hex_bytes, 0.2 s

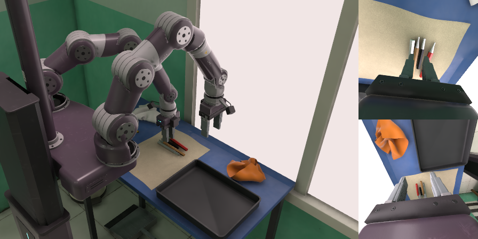R 129 825 1113, -1 100 0, -68 -1 -73, 60. L -33 994 1281, 1 100 0, 68 0 73, 24. Base. Camera 1041, 1 58 82, 100 -1 0

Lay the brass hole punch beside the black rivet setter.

8008008008008008005C99067E26E67FC7FF80EBD8800800800
